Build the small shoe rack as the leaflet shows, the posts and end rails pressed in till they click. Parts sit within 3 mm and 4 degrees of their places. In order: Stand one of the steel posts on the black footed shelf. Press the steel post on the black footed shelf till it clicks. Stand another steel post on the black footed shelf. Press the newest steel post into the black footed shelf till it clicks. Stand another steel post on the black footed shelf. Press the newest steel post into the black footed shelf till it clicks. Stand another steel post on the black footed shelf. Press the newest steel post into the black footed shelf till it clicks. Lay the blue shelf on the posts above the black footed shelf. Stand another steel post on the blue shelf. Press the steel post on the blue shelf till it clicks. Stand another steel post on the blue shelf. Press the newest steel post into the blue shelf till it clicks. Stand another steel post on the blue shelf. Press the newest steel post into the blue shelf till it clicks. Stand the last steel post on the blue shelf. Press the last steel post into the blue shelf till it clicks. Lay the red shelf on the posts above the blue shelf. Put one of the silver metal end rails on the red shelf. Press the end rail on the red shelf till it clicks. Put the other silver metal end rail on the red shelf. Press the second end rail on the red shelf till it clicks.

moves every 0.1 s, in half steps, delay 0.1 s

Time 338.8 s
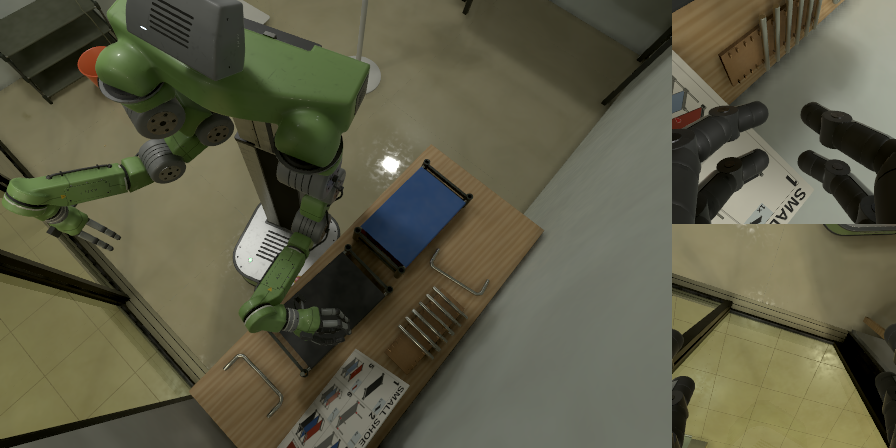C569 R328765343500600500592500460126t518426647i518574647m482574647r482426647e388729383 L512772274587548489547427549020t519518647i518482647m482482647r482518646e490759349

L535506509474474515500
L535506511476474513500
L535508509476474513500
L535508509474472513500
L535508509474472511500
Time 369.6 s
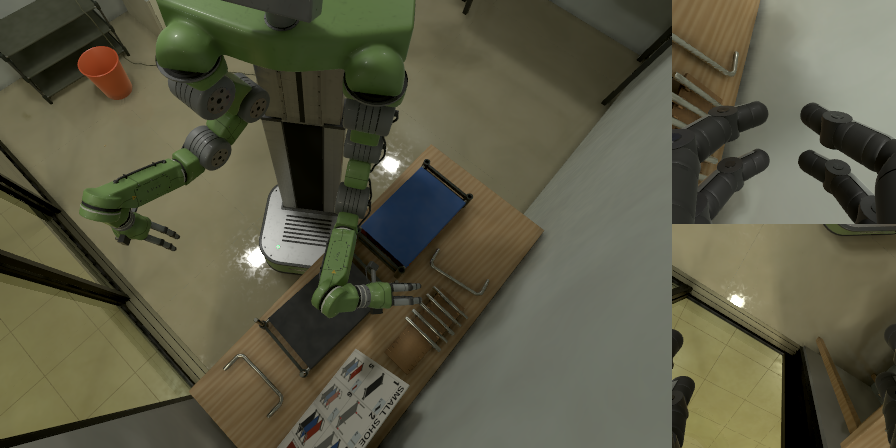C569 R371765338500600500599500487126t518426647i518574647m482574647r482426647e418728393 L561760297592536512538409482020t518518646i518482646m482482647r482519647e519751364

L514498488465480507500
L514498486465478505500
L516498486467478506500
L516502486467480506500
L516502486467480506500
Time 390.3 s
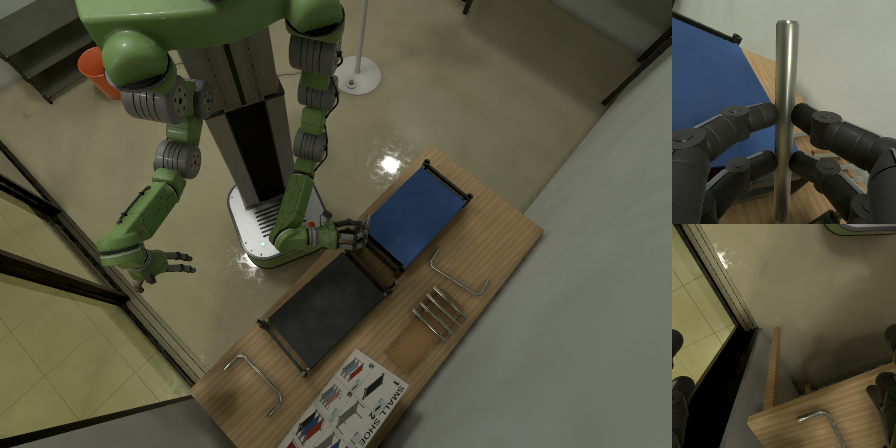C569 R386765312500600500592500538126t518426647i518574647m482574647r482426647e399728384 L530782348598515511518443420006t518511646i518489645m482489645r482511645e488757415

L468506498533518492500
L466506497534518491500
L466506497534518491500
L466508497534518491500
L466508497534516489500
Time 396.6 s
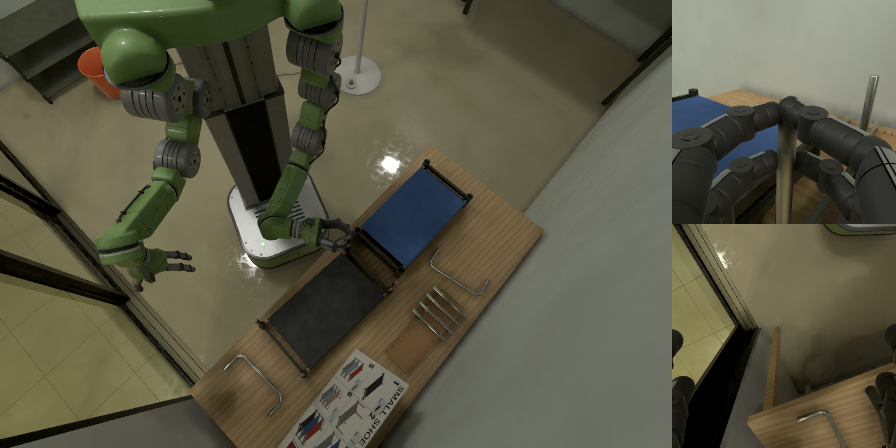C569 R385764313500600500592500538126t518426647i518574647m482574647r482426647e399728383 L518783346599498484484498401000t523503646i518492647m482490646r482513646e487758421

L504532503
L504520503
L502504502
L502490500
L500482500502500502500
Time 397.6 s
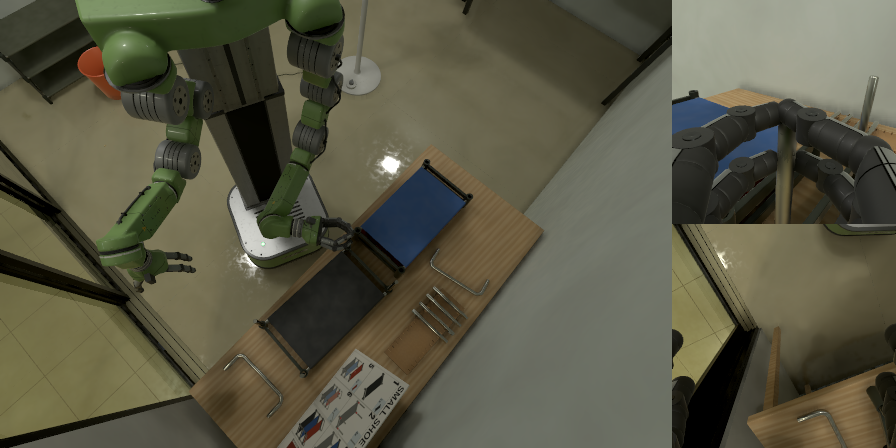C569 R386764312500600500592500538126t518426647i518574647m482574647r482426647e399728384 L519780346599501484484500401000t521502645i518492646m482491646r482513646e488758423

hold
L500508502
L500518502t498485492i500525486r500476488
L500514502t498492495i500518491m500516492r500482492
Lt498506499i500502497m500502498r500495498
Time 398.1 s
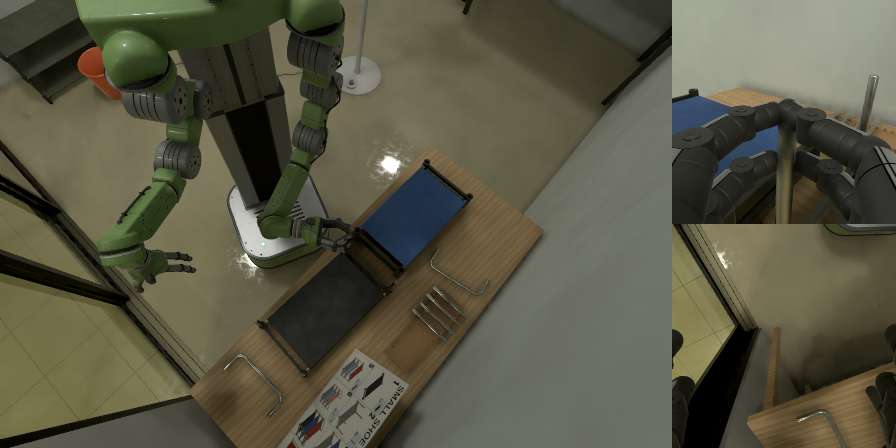C569 R386765312500600500592500538126t518426647i518574647m482574647r482426647e399728384 L518781346599500484484500401000t521502645i518492646m482491646r482513646e487758422

Lt498515501i500491500m500492501r500504500
Lt498516502i500490501m500490501r500505501
Lt498516502i500490501m500490501r500505500
Lt498508501m500495500r500503500
Lt499501500i500498500m500499500r500501500
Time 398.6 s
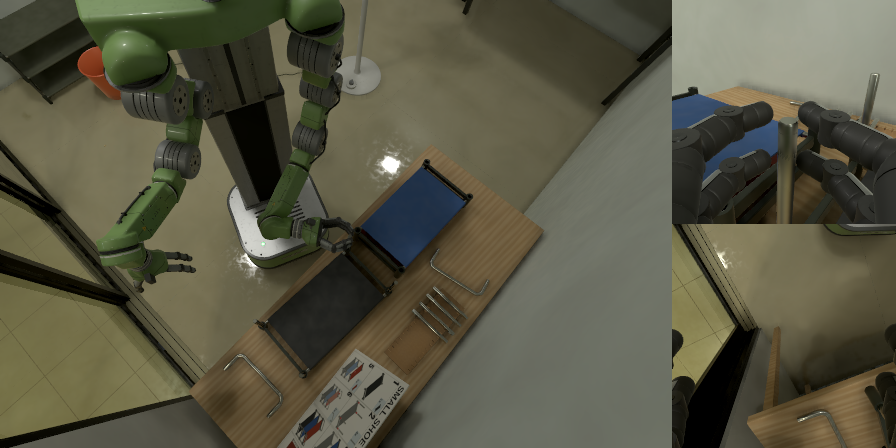C569 R386765312500600500592500538126t518426647i518574647m482574647r482426647e399728383 L518782346599501484484500401018t519518646i518484647m482482646r482518647e487758422

L499494504t500497500i500503500m500503500r500497500
L493474505t500495500m500504500r500496500
L487448504500498502500t500498500i500501500m500501500r500499500
L494430503497494506500t500495499i500507498m500507498r500493498
L512428502495486509500t500489496i500516494m500516494r500483494
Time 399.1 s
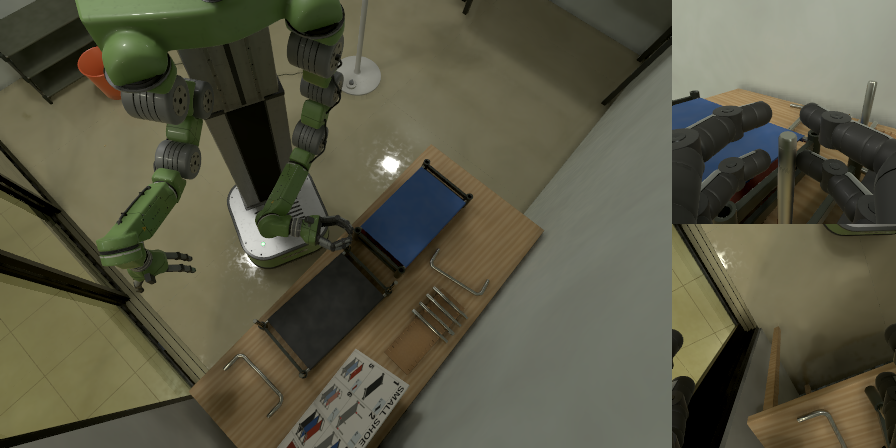C569 R386765312500600500592500538126t518426647i518574647m482574647r482426647e399728384 L517777346599501485485500401017t518517647i518484646m482483646r482517647e488758423

L545456496494478515500t500483493i500524489m500524489r500475489
L574486492491472521500t500502501i500495502m500496502r500504502
L588502494489468523500
L587506496489468523500
L585508500487468522500
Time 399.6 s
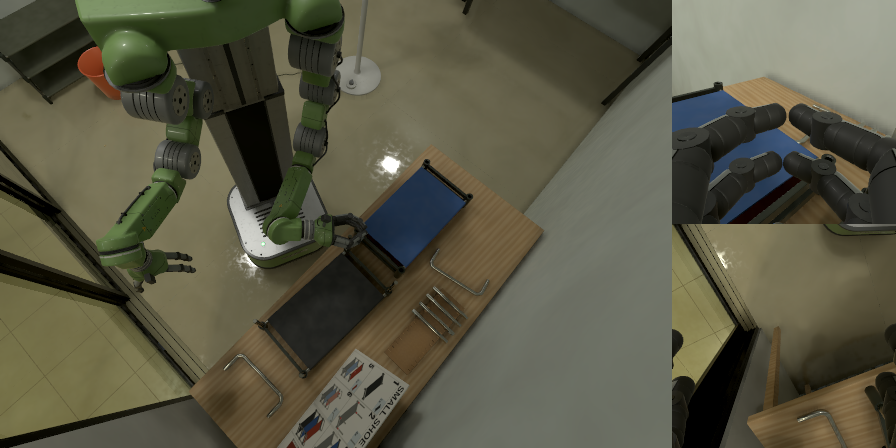C569 R386765312500600500592500538126t518426647i518574647m482574647r482426647e399728383 L530768345599516504505492400006t518512645i518490645m482489645r482510645e488755417

L580508503485468524500
L578506507485470524500r500501500
L575506510485470522500
L573508514483470522500
L568508517483468522500
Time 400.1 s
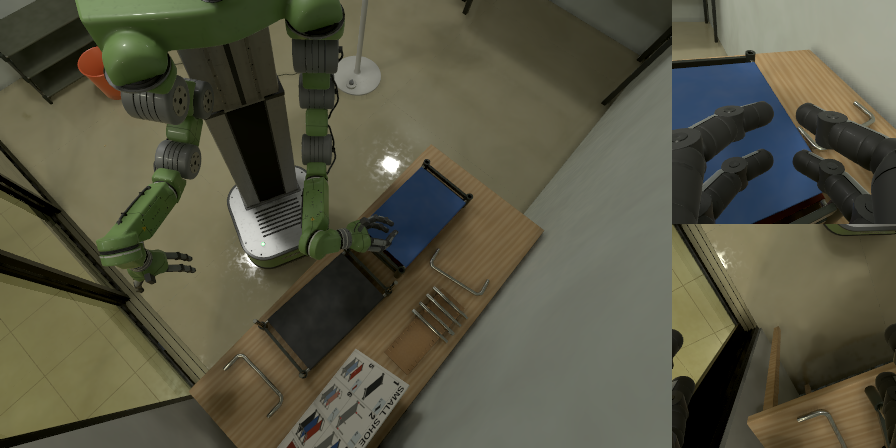C569 R386765312500600500592500538126t518426647i518574647m482574647r482426647e399728384 L551771347588537528536484408014t518515646i518485647m482485646r482515647e494752406

L566508519483468520500
L563508523483470520500
L561508525481470520500
L559508526479470519500
L557508528479470517500
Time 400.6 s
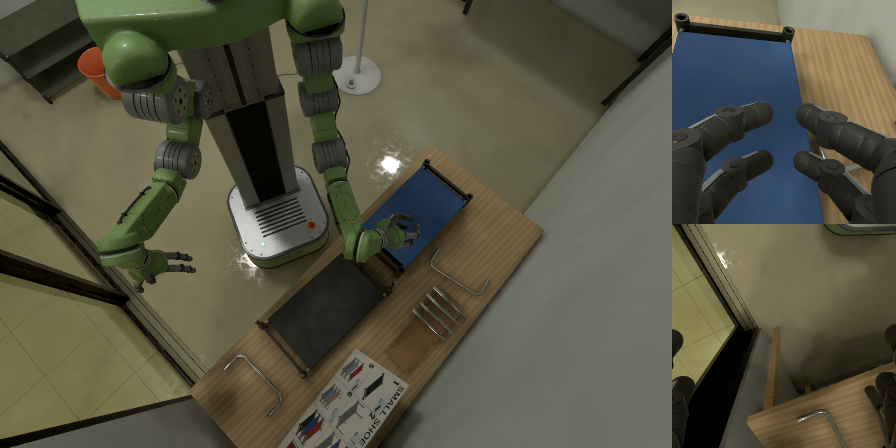C569 R386765312500600500592500538126t518426647i518574647m482574647r482426647e399728384 L566774351571556542561481423014t518515646i518485647m482485646r482515647e503747399

L554510532481470518500
L550512533481468518500
L548512533479468517500e547484496
L546512535479468517500e546486502
L545512537479470517500e546484504
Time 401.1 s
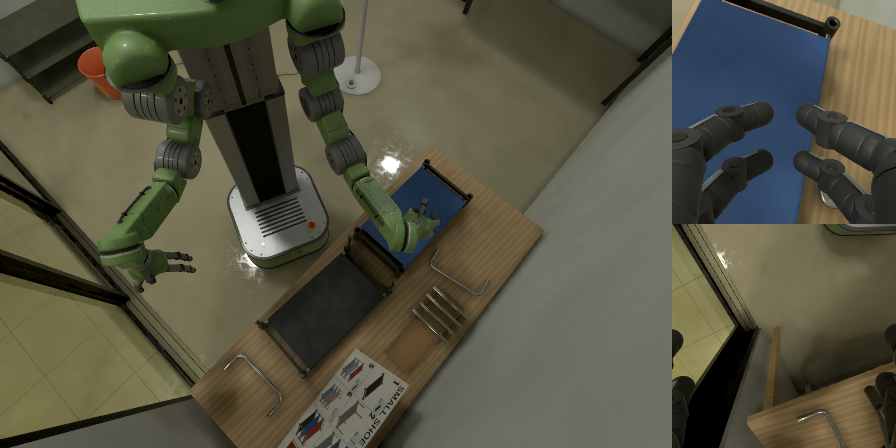C569 R386765312500600500592500538126t518426647i518574647m482574647r482426647e399728384 L581778360545575548585481450014t518515646i518485647m482485646r482515647e515742397

L543514538480470515500e545482508
L541516540480468515500e545484512
L539516540480468515500
L537514541478468513500
L534514543478468513500
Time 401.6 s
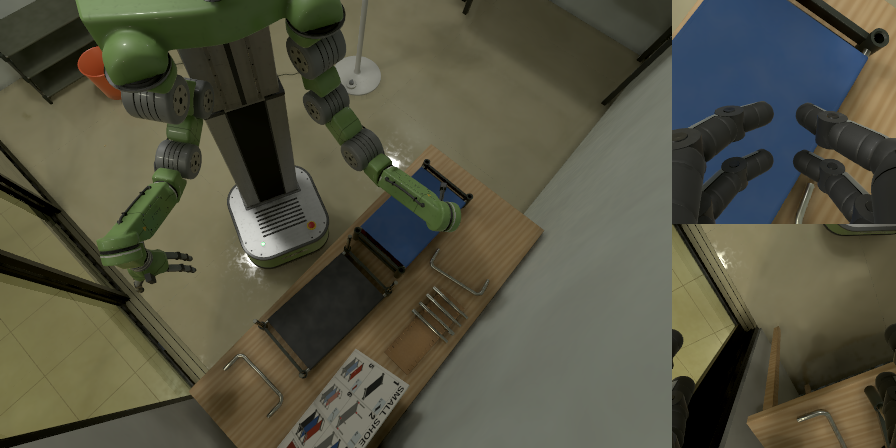C569 R386764312500600500592500538126t518426647i518574647m482574647r482426647e399728384 L591783369519589542597488480014t518515646i518485647m482485646r482515647e527738399

L534516545480466513500
L532518545480466513500
L530518547480468511500
L528516548480468511500
L527516550480466511500
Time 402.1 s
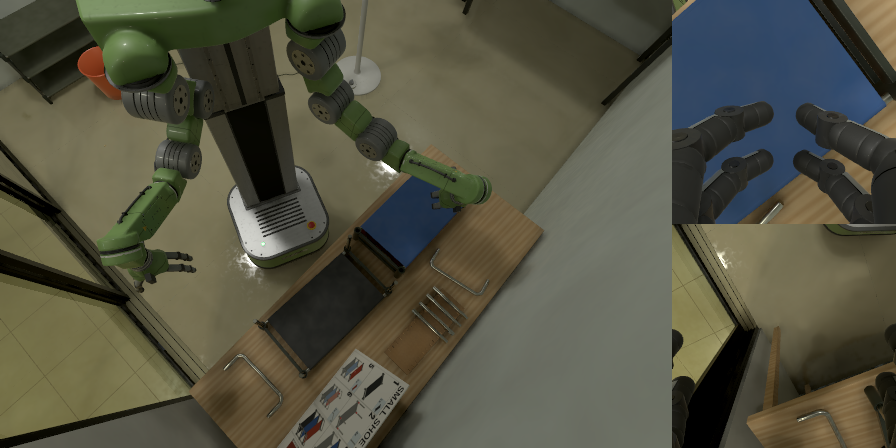C569 R386764312500600500592500538126t518426647i518574647m482574647r482426647e399728384 L600788380498596527599499511014t518515646i518485647m482485646r482515647e537734406

L527516554480466511500
L525516556481466509500
L523516556481466509500
L522514558481464509500
L522514560481464509500
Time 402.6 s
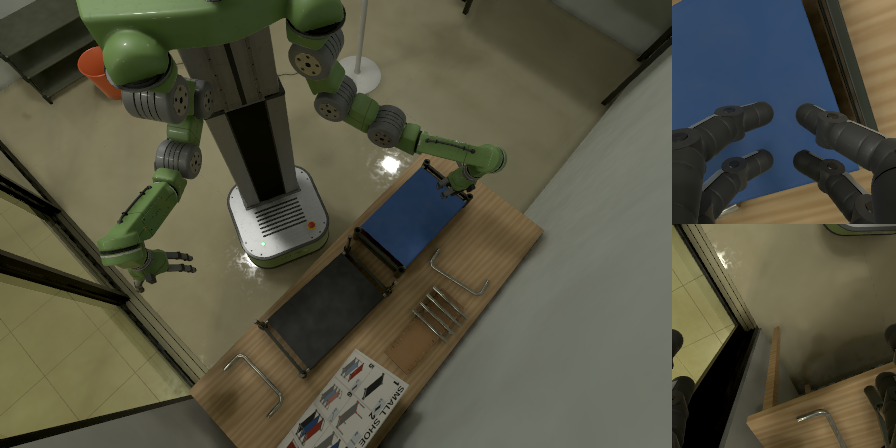C569 R386764312500600500592500538126t518426647i518574647m482574647r482426647e399728384 L606792392484598509592512537014t518515646i518485647m482485646r482515647e545732416

L520514561481466507500
L518514561481466507500
L518514561483466508500
L515510551485472506500
L509506536489480505500
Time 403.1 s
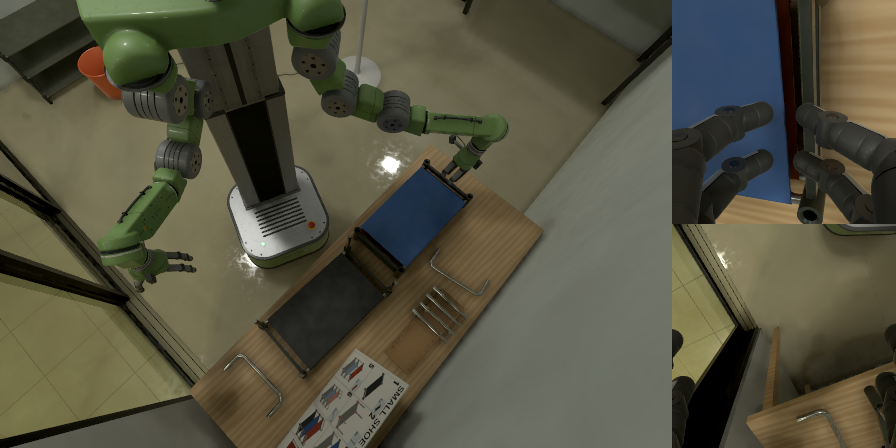C569 R386764312500600500592500538126t518426647i518574647m482574647r482426647e399728384 L612797409476595482572530563014t518515646i518485647m482485646r482515647e551731429

L503502521496490501500
L499498506498496500500
hold
hold
hold
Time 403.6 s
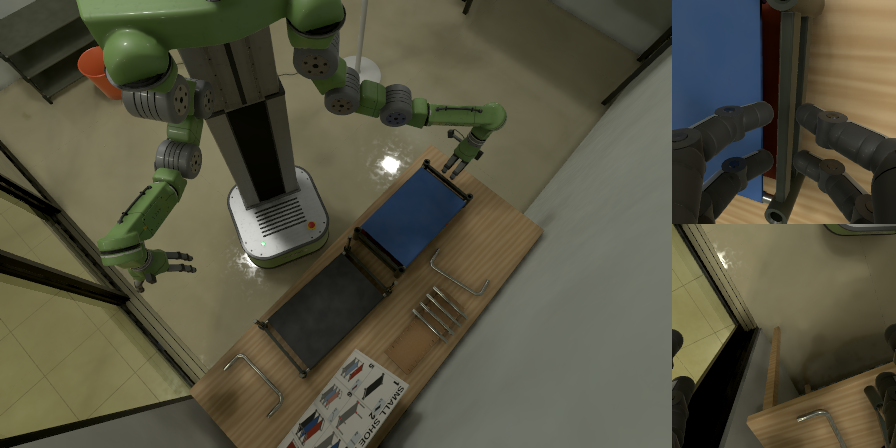C569 R386764312500600500592500538126t518426647i518574647m482574647r482426647e399728383 L613798413476594475565535568014t518515646i518485647m482485646r482515647e552731432

L500498502
L499506496
L498522484500502500500
L497532479
L498532486500502498500
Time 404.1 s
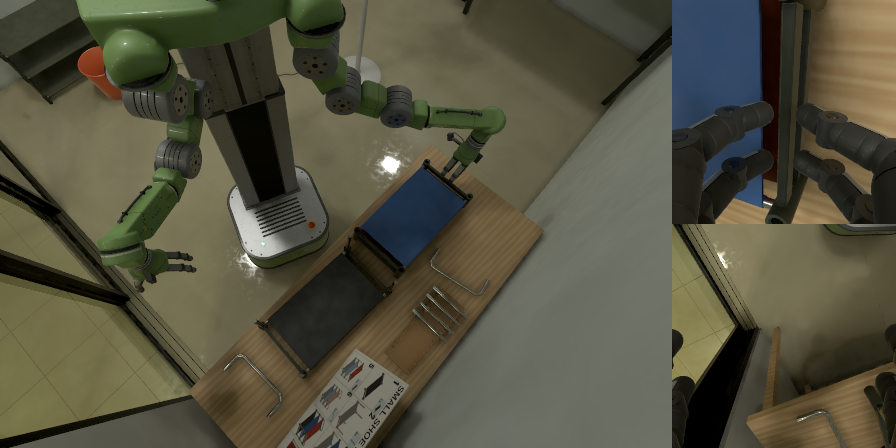C569 R386764312500600500592500538126t518426647i518574647m482574647r482426647e399728384 L613801411475594475566535567014t518515646i518485647m482485646r482515647e552731432

L497528494
L496526497
L496520501
L496510501
hold
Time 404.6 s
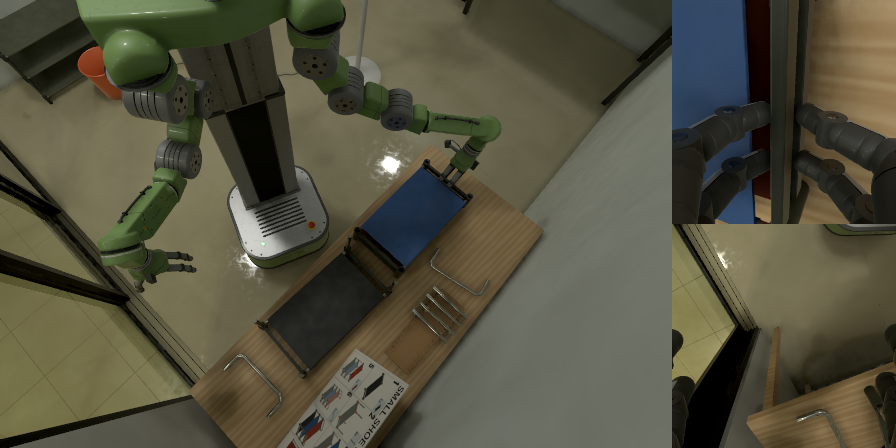C569 R386764312500600500592500538126t518426647i518574647m482574647r482426647e399728384 L613808409476594476566534567014t518515646i518485647m482485646r482515647e553734431

L498500500
Lt500496500r500495500
hold
Lt500496500r500495500
Lt500496500r500495500
Lt500496500r500495500
Lt500498500r500500499
